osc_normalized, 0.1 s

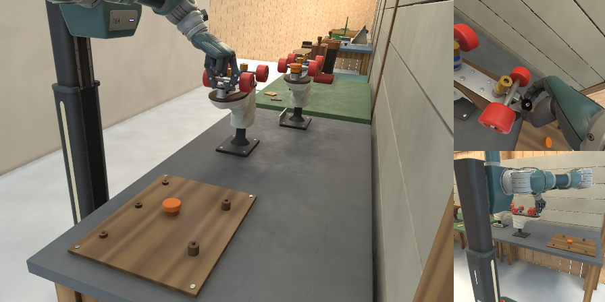R 479 -76 1000, 6 3 -100, 100 0 6, 25, tips 15 28 124, 24 67 125, 6 68 125, -10 43 56, -22 42 51. Base. Camera 814 -921 1199, -32 86 -40, 93 36 5

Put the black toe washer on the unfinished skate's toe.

[0.000, 0.000, 0.000, 0.000, 0.000, 0.000, 0.80, 0.000, 0.000, 0.000, 0.000, 0.000, 0.000, 0.000, 0.000, 0.000, 0.000, 0.000, 0.000, 0.000, 0.000, 0.000, 0.000, 0.000, 0.000]
